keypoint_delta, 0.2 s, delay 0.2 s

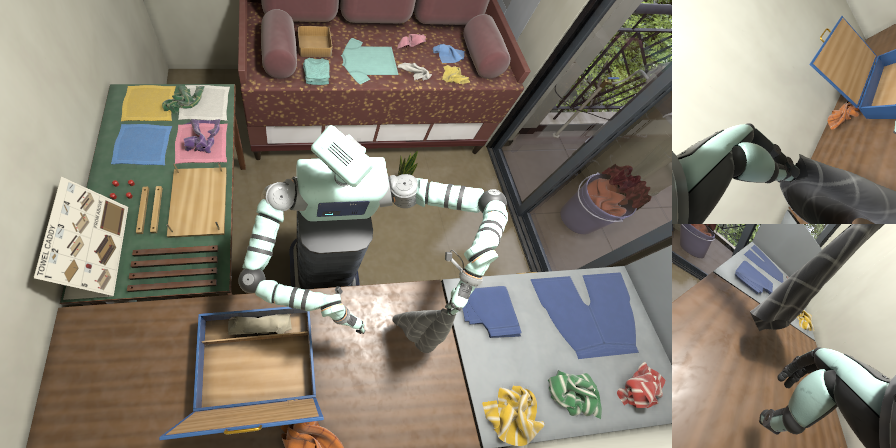R 192 1408 294, 0 100 0, 91 0 -41, 41, tips 13 13 104, 18 66 105, 4 66 105. L 454 1105 289, -6 99 -16, 32 17 93, 0, tips 9 -37 105, 17 -34 102, 8 -45 109. Base. Camera 1580, 8 89 45, 100 -9 0

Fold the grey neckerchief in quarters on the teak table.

R500500500496500502504500499t500500500i500500500m499500500 L500500500501500505498499496t506481493i498506497m496514493 B500500500
